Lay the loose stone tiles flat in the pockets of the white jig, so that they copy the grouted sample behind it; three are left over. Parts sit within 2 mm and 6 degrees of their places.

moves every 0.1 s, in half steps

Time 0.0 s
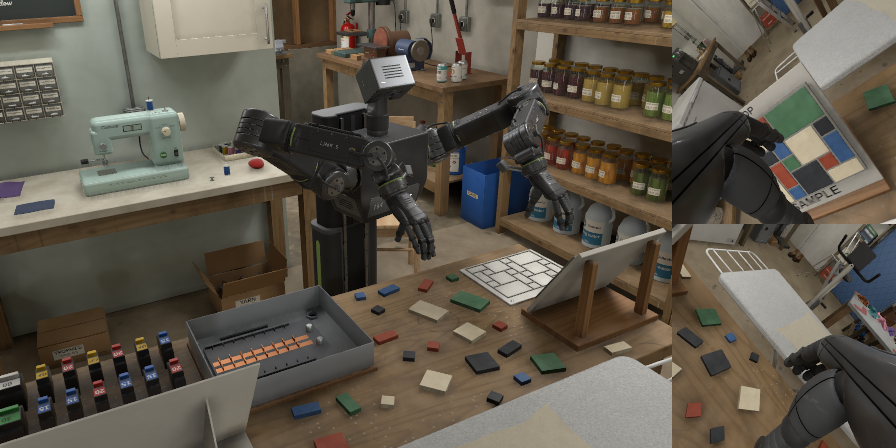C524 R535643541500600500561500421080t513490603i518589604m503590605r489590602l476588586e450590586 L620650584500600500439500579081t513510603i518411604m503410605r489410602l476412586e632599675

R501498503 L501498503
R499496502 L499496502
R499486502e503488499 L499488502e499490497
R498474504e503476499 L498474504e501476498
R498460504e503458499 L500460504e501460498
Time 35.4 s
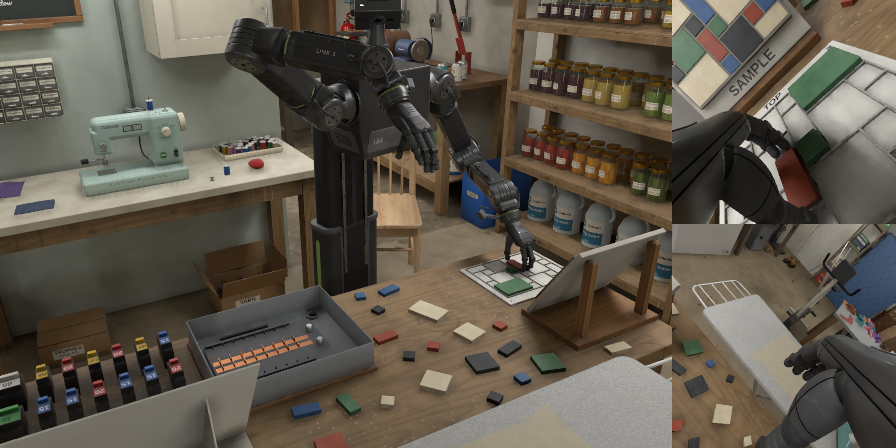C524 R535595541500600500561500421080t513490603i518589604m503590605r489590602l476588586e450542586 L622704633500600500456500590062t513498605i520423605m505423605r492466554l482467550e601653728

L482466493500506500500
L459460482500514500500t500498500i500502500m500503500r500500501
L429462467500526500500t500493500i500508500m500508500
L402466456500534500500t500489500i500511500m500512500
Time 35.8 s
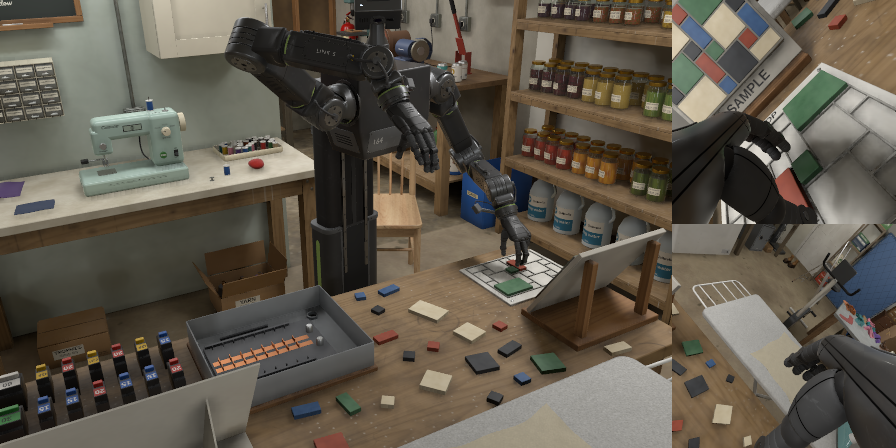C524 R535595541500600500561500421080t513490603i518589604m503590605r489590602l476588586e450542586 L615698630501600500463500593053t513494605i520428606m505428605r492466555l482467550e602653727

L384474449500540500500t500498500i500501500m500501500
L376480445500542500500t500493499i500502499m500503499r500500499l500500499
L371484441500544502500t500498500i500504500m500503500r500501500l500501500
L369488441500544502500t500496500i500505500r500500501l500500501
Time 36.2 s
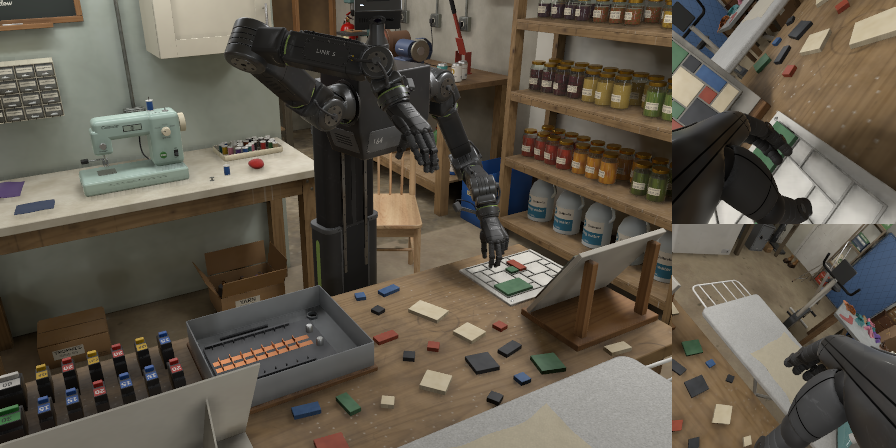C524 R535595541500600500561500421080t513490603i518589604m503590605r489590602l476588586e450542586 L596695621501600500485500599041t513488604i520434605m505434605r492467555l482467550e600656720

L369490441500544502500t500497500i500502500m500502500r500500501l500500501
L369494441498544500500t500491499i500504500m500504499r500499498l500499498
L369496441498544500500t500499500i500501500m500501500r500500499l500500499
L369496441498546500500t500502500
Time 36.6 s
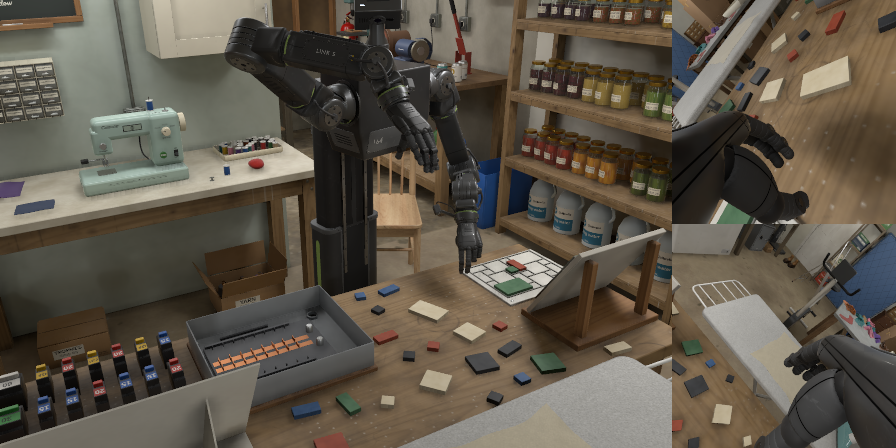C524 R535595541500600500561500421080t513490603i518589604m503590605r489590602l476588586e450542586 L576694611501600500508500600034t513483604i520437605m505436605r492466555l482467549e596660708

L369498441500546502500r500500501l500500501
L371498441500546502500i500499500m500499500
L371500441500544502500e478498401
L371502441500544502500e486490395
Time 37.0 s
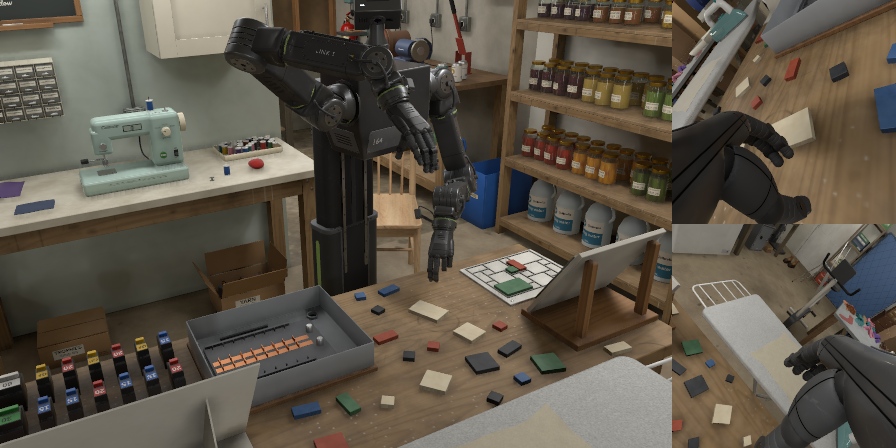C524 R535595541500600500561500421080t513490603i518589604m503590605r489590602l476588586e450542586 L556694602501600500532499595038t513486604i520436605m505435605r492466555l482467550e591662694

L371504443498544502500e480486395
L371506443498544502500
L371510443498544500500
L373512443498544500500e451472394
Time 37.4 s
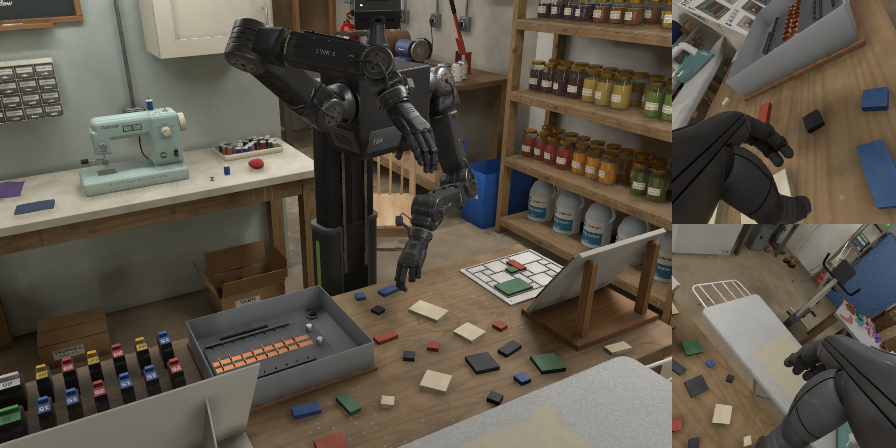C524 R535595541500600500561500421080t513490603i518589604m503590605r489590602l476588586e450542586 L536696592501600500554499584038t513486604i520436605m505435605r492466555l482467550e586660678

L386514449500540502500e468462395
L404516458500532502500e482456403
L433518471500522502500e491462424
L459518482498514502500e496470448
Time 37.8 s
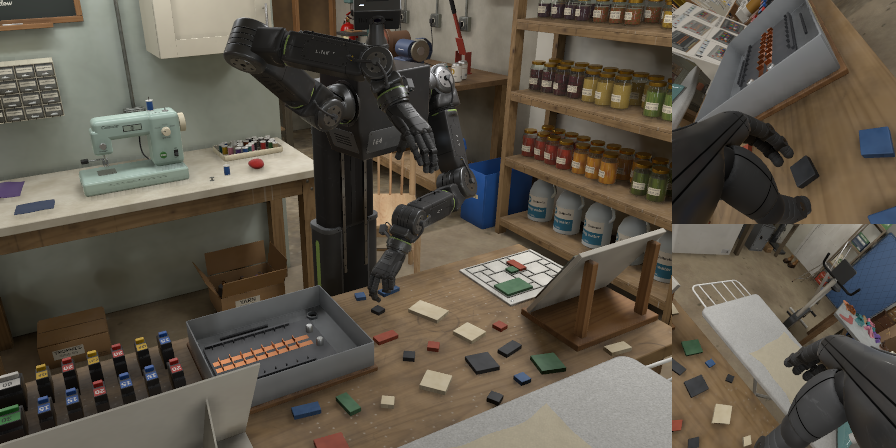C524 R535595541500600500561500421080t513490603i518589604m503590605r489590602l476588586e450542586 L521699585501600500567499574038t513486604i520436605m505435605r492466555l482467550e582654662

L480512491
hold
L498502500500502500500
L500500502
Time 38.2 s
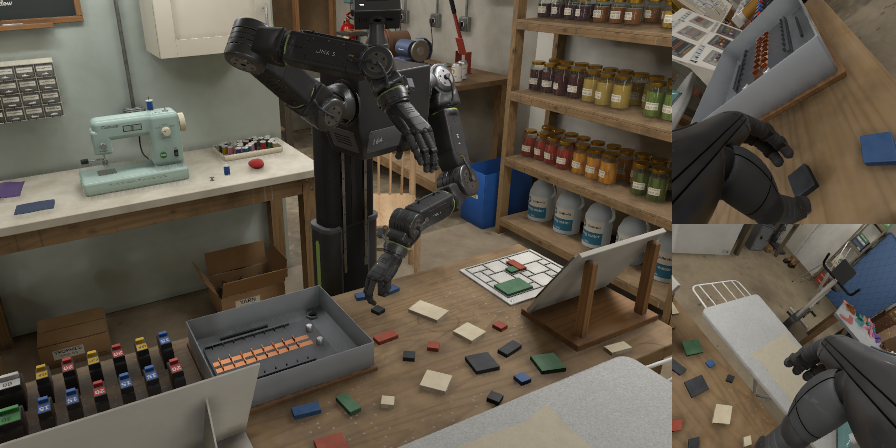C524 R535595541500600500561500421080t513490603i518589604m503590605r489590602l476588586e450542586 L519700584500600500569500572038t513486604i520436605m505435605r492466555l482467550e582652659

hold
hold
L498510494500502502500e501492486
L495522488e501484474
L497530488e501482472
